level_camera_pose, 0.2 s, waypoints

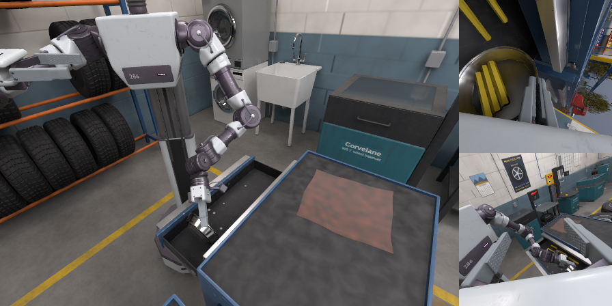R -361 98 498, 95 9 31, 30 6 -95, 104. L -109 613 434, 12 60 -79, -7 -79 -61, 4. Camera 768, -3 58 82, 100 4 0
R410525375595509531530506405104 L473653359512560421493421439004

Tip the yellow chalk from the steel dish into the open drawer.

R410524375595509531530506405104 L475651361507552415499415448000
